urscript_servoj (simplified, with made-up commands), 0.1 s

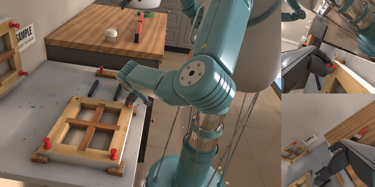R joints 32 19 -24 125 38 -88 98, 459 -44 348, 7 87 -49, 86 -30 -41, 96, tips 15 -12 123, 21 106 124, 4 106 125. L joints -14 58 -23 115 79 -38 -84, 288 247 59, 33 -5 -94, -1 100 -5, 4, tips 15 -36 124, 23 -54 125, 6 -57 125. Torso joints 421. Base. Camera -25 917 579, 31 -78 -54, -90 -43 10
right: servoj([0.5662, 0.3347, -0.4273, 2.1893, 0.6640, -1.5372, 1.7061])
right: rq_move(0)
right: set_thumb([0.015, -0.012, 0.123])
right: set_index([0.021, 0.106, 0.124])
right: set_middle([0.004, 0.106, 0.125])
left: servoj([-0.2459, 1.0145, -0.3964, 1.9991, 1.3803, -0.6645, -1.4639])
left: rq_move(245)
left: set_thumb([0.015, -0.036, 0.124])
left: set_index([0.023, -0.054, 0.125])
left: set_middle([0.006, -0.057, 0.125])
set_torso([0.421])
set_base([0.000, 0.000, 0.0000])

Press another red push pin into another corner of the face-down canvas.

right: servoj([0.5703, 0.3316, -0.4304, 2.1833, 0.6621, -1.5375, 1.7059])
left: servoj([-0.2297, 0.9939, -0.4079, 1.9307, 1.4404, -0.6695, -1.5480])
left: rq_move(255)
left: set_thumb([0.015, -0.049, 0.120])
left: set_index([0.022, -0.048, 0.123])
left: set_middle([0.005, -0.050, 0.122])
